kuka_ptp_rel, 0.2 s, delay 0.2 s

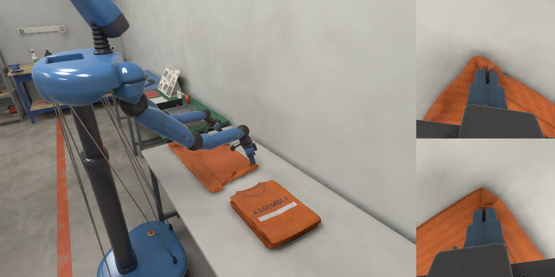R joints -5 38 51 -7 -74 27, 711 -188 47, 28 -10 -96, -35 -94 0, 2. L joints 4 34 52 1 -50 -1, 757 258 45, 59 3 -81, 5 -100 0, 3. Torso joints 700. Base. Camera -96 -1237 902, 39 80 -46, 88 -46 -5

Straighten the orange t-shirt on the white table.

R: PTP_REL {A1 0.83, A2 0.28, A3 0.06, A4 0.99, A5 -0.50, A6 -8.77}
R: GRIP(0.0)
L: PTP_REL {A1 -0.07, A2 -0.08, A3 1.28, A4 -0.07, A5 -1.21, A6 0.10}
L: GRIP(3.9)
